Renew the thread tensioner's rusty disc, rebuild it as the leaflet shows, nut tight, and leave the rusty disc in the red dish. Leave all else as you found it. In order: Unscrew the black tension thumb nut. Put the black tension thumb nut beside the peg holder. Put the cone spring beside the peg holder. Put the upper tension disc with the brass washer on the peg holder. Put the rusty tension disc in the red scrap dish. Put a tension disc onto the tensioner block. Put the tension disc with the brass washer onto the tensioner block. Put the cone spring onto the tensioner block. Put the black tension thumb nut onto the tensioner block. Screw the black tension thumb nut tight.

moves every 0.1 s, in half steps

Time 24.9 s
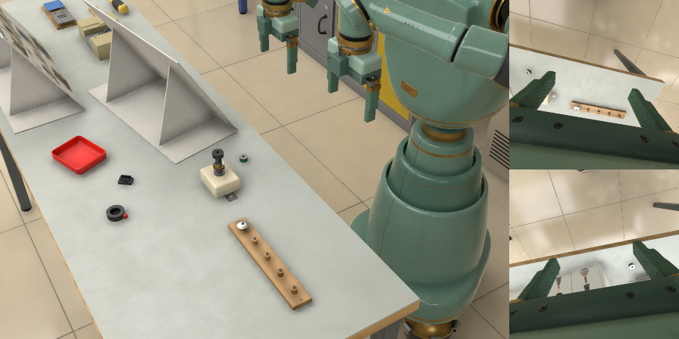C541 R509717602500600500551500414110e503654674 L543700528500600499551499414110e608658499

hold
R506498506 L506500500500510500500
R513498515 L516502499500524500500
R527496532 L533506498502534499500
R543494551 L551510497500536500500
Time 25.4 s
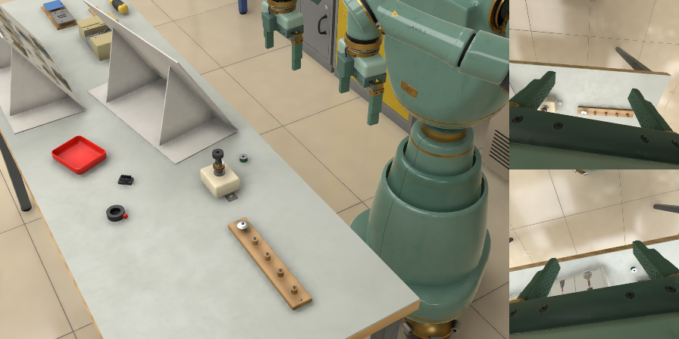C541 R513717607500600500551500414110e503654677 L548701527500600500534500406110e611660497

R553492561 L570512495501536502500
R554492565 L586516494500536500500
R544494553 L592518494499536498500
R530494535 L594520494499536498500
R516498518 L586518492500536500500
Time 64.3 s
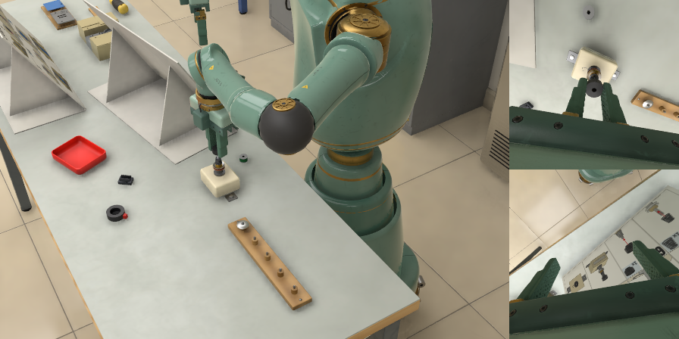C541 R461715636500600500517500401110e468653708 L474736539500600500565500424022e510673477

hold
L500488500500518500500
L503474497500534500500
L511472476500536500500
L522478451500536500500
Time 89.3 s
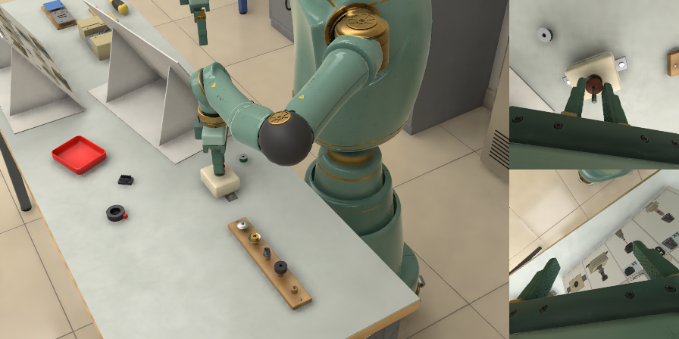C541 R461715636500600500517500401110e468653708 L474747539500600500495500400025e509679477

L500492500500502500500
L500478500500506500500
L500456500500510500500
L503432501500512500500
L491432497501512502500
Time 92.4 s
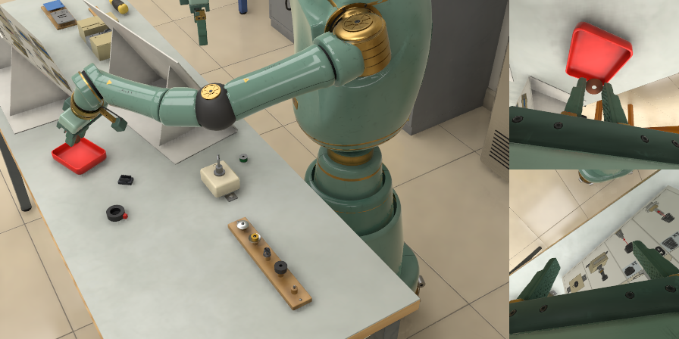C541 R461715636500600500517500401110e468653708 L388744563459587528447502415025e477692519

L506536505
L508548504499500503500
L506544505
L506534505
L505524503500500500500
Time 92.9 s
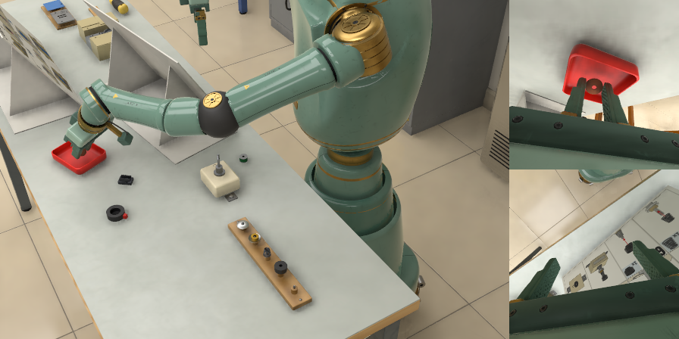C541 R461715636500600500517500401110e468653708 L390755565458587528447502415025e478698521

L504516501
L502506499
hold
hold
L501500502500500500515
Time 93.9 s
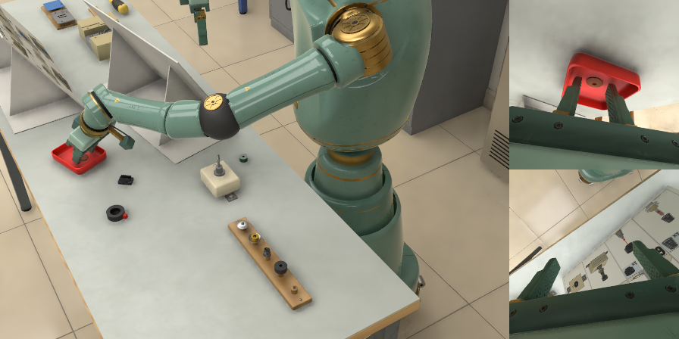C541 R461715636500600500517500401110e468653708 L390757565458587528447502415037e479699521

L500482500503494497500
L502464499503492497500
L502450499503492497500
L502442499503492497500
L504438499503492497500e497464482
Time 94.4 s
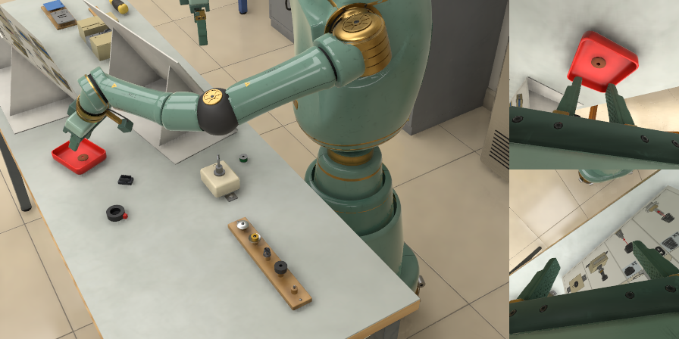C541 R461715636500600500517500401110e468653708 L390745565459587528454506411037e478694519

L525450486503492495500e507468462
L549468470500494492500e520478443
L571484453498494488500
L588498441495494485500
L597504436495494485500
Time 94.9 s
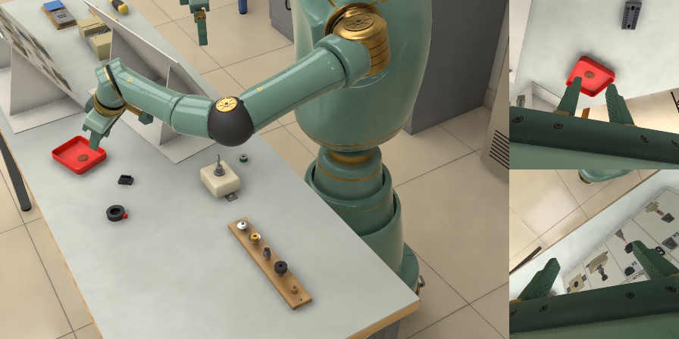C541 R461715636500600500517500401110e468653708 L407739553465591523461508408037e485688502

L599506435495492485500
L597506436495492483500
L597506436493494483500
L597508436493494483500
L599508435493492483500
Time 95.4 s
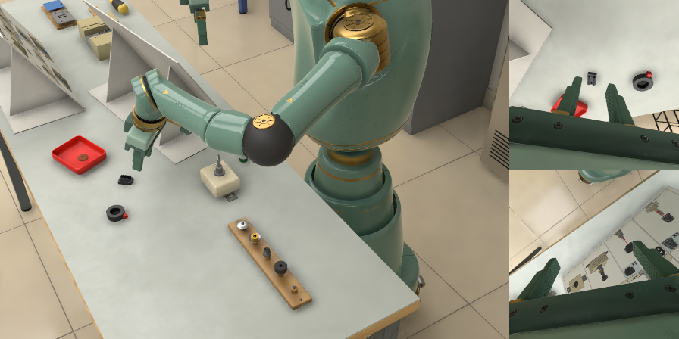C541 R461715636500600500517500401110e468653708 L434741536476596516470508405037e502685483

L599506435493492483500
L599506435493492483500
L599506434493492485500
L597504434493492485500
L597506436493492483500
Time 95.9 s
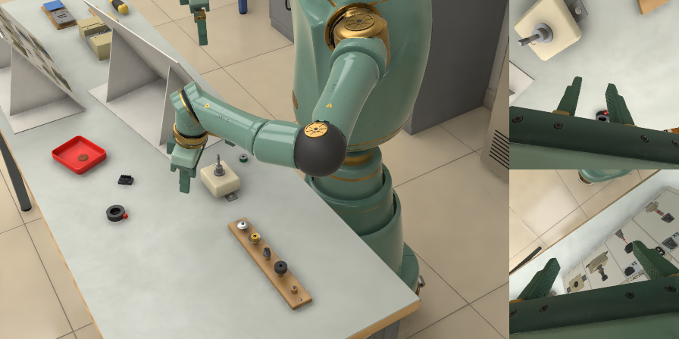C541 R461715636500600500517500401110e468653708 L461742518487599508478505402037e523681471

L597506436491492484500
L599506435491492486500
L595510437491492486500
L580520448494492487500
L561530460495492491500
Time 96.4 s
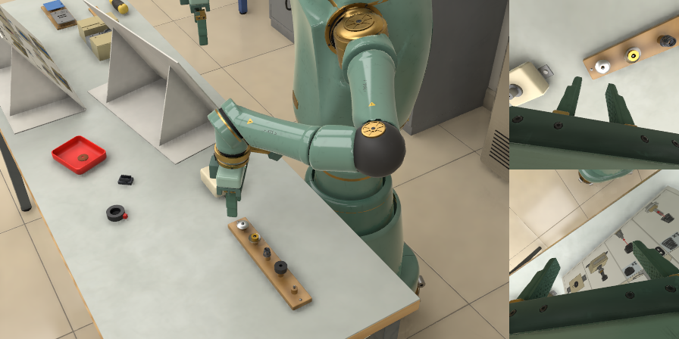C541 R461715636500600500517500401110e468653708 L485746503498600501487501401037e546678466

L533540477496492495500
L510544493499492496500
L502536499499490498500
L500522500500492500500
L500510500500496500500
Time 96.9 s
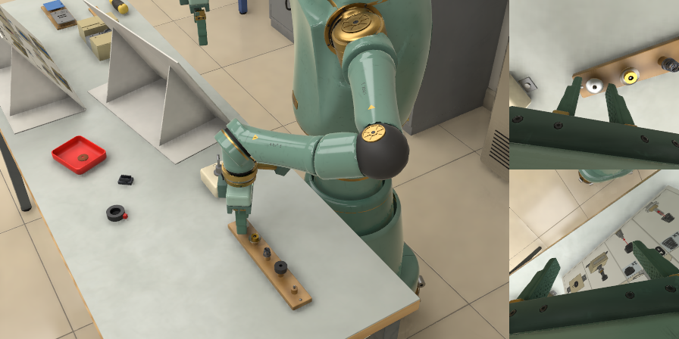C541 R461715636500600500517500401110e468653708 L488755501500600500494500400037e548679466

hold
hold
hold
L503498501500500500477
hold
hold
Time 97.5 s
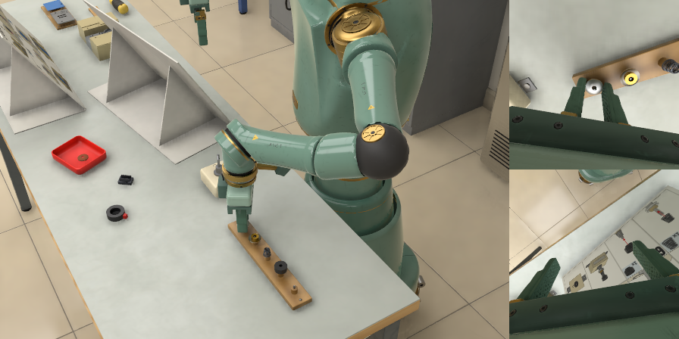C541 R461715636500600500517500401110e468653708 L488755501500600500494500400025e548679466

L500500500
L500496500
L500488500
L500474500
L502460499
L499454511
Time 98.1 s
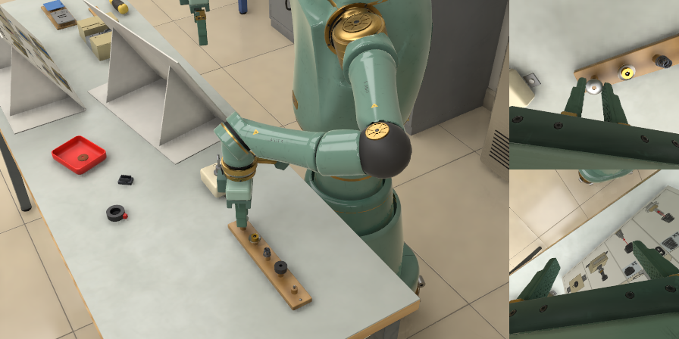C541 R461715636500600500517500401110e468653708 L488750501500600500495500400025e549678466

L491452530
L481456554
L475462573e430496505
L471466582
L470466585
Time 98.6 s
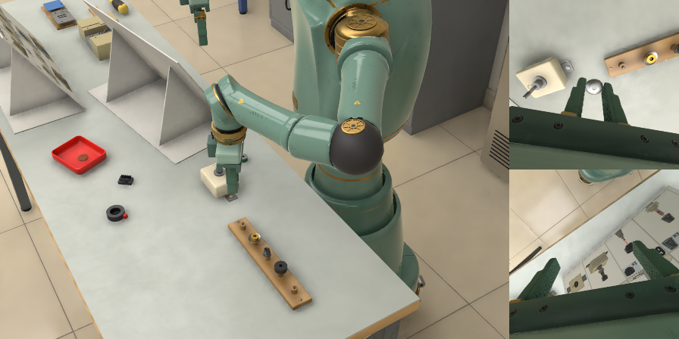C541 R461715636500600500516500401110e468654708 L482738516500600499495499400025e535677468

L471470587
L472474584
L475484575
L481500558
L489512537
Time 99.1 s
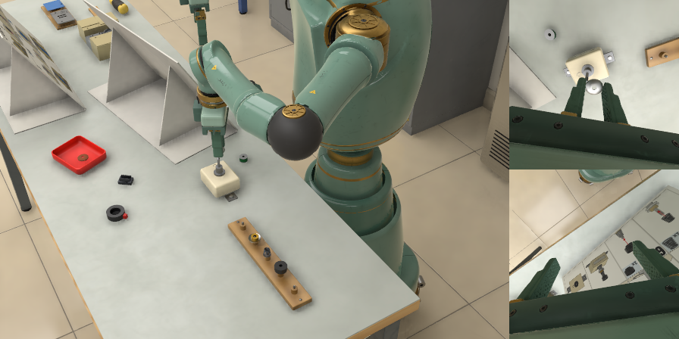C541 R461715636500600500517500401110e468654708 L475733536500600499495499400025e512675476

L497520516
L501520502
hold
hold
hold
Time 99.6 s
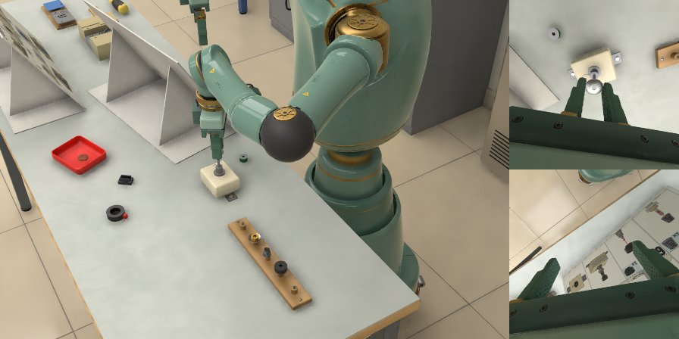C541 R461715636500600500517500401110e468654708 L474737539500600500495500400025e510677477

L500502500
L500506500
L500510500
L500512500
L502520499
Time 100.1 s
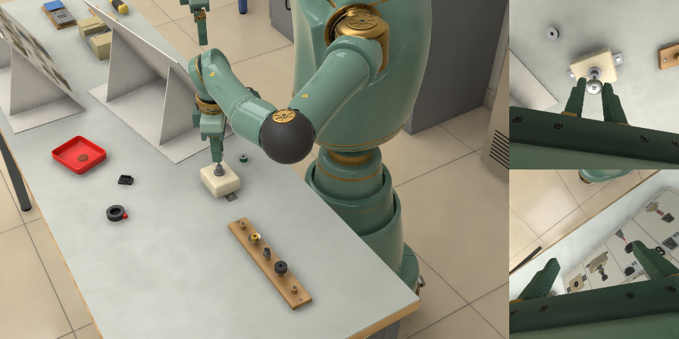C541 R461715636500600500517500401110e468654708 L474740539500600500494500400025e510678477

L502528499
L500532500
L501532502
L501522502
L500510500
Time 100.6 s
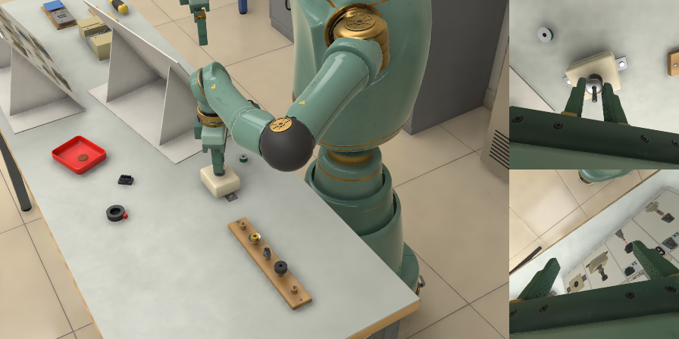C541 R461715636500600500517500401110e468654708 L474747539500600500494500400025e510683477

L502504499
hold
hold
L500500500500500500514
L500500500500500500512
hold
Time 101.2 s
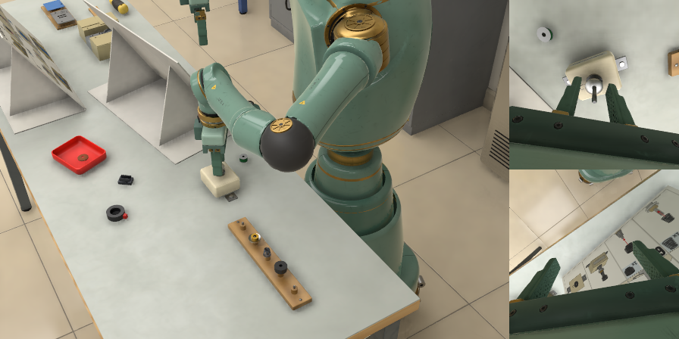C541 R461715636500600500517500401110e468654708 L474747539500600500494500400038e510683477

hold
L502490499
L502476499
L500454500
L501432502
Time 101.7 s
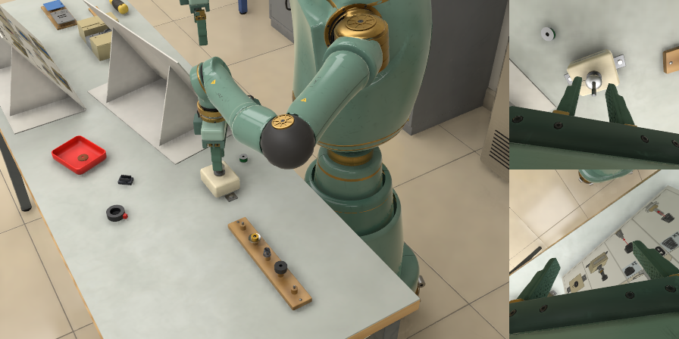C541 R461715636500600500517500401110e468654708 L474742539500600500494500400037e510680477

L505434490
L514460471
L523486447
L530506428
L535516418
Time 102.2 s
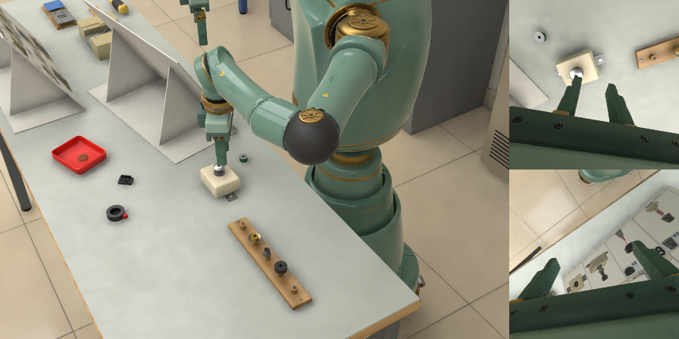C541 R461715636500600500517500401110e468654708 L478733528499600500494500400037e522675471

L536522413
L535524411
L535524411
L536524413
L536526413
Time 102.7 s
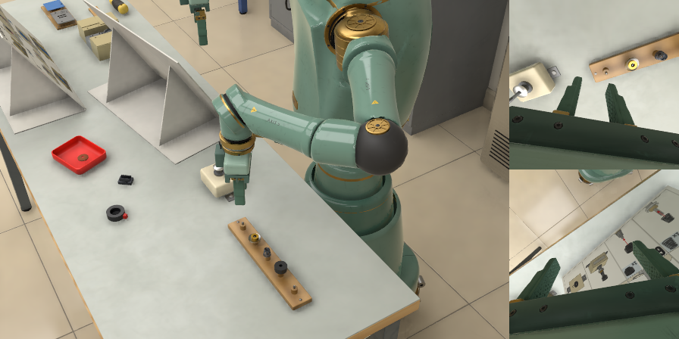C541 R461715636500600500517500401110e468654708 L488740504500600500494500400037e549676466

L532530423
L527536439
L517540461
L507540483
L501534497
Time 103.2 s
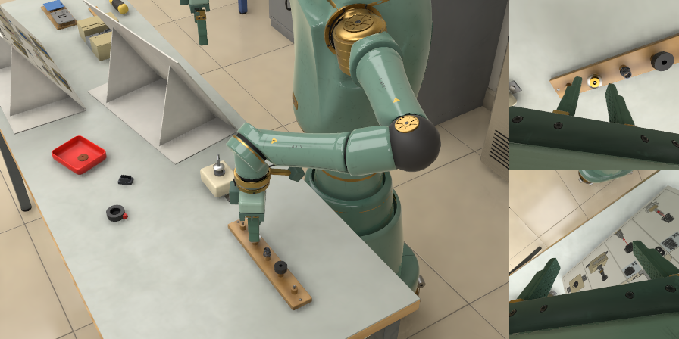C541 R461715636500600500516500401110e468654708 L494750490500600500494500400037e560676467

L500524500
L500514500
hold
hold
hold
L500498500500500500477
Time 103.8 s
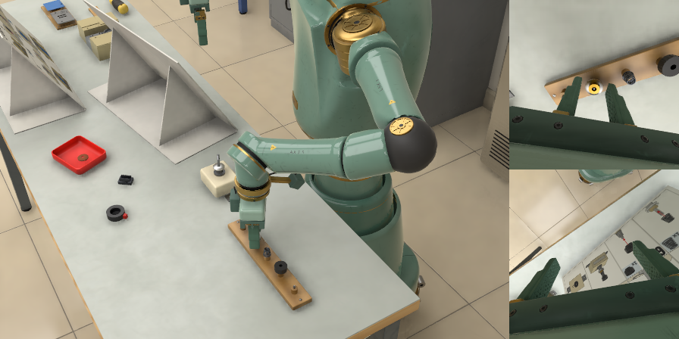C541 R461715636500600500517500401110e468654708 L494754490500600500494500400037e559676467

hold
hold
L501500502
L501496502
L500490500
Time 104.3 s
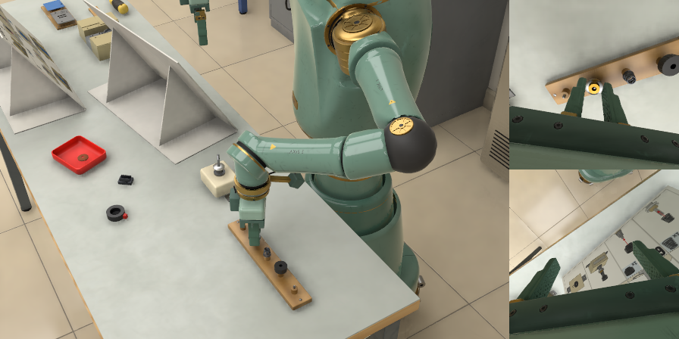C541 R461715636500600500517500401110e468654708 L494753490500600500494500400025e559676467

L500478500
L503464501
L497456511
L487456531
L477462555
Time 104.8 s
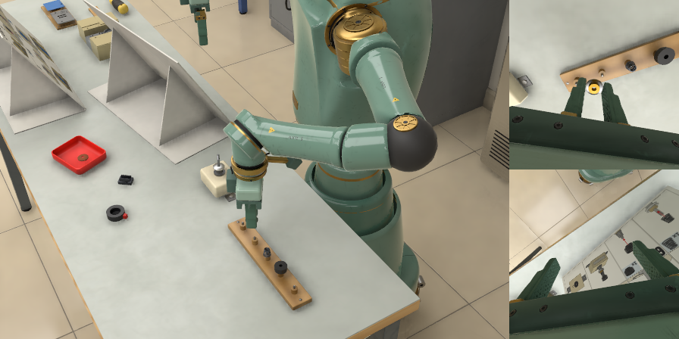C541 R461715636500600500517500401110e468654708 L492743495500600500495500400025e559675467

L471466574
L468470585
L467474588e409504505
L465476589e406494508
L465476589e402494516
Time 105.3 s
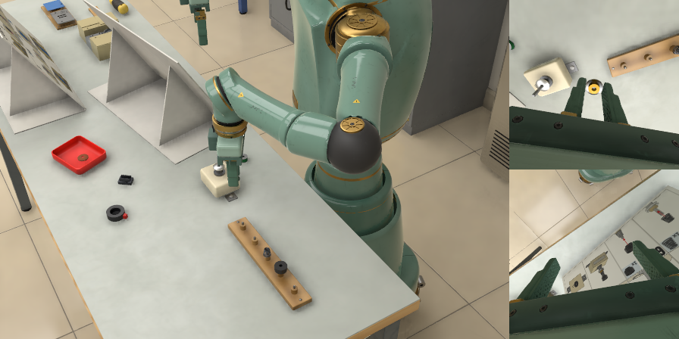C541 R461715636500600500516500401110e468653708 L483736518500600499495499400025e537676467

L466478586
L466480586
L471488576
L477502560
L487516538
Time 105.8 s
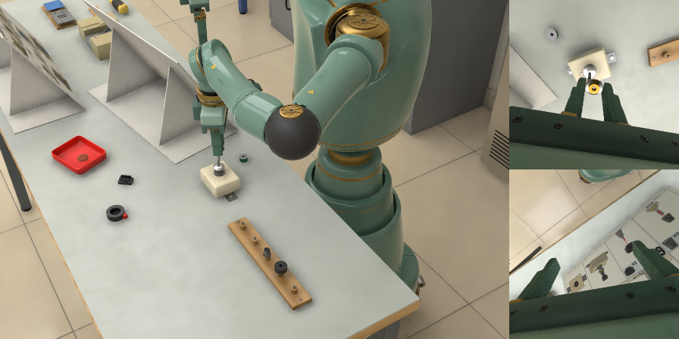C541 R461715636500600500517500401110e468653708 L474733538500600499494499400025e512675476

L497524516
L501518502
L500508500
hold
hold
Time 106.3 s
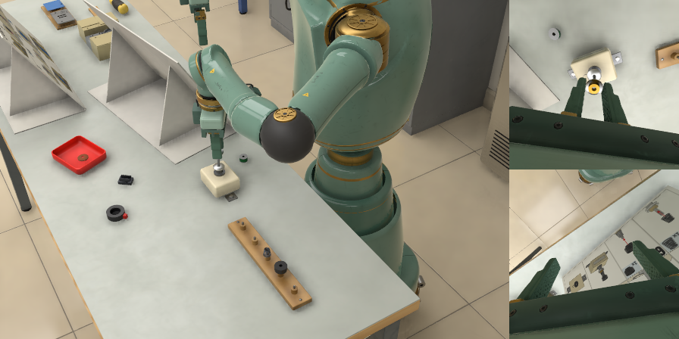C541 R461715636500600500517500401110e468654708 L474737539500600500494500400025e510677477

hold
L501502497
L501506497
L500508500
L500512500
L500518500
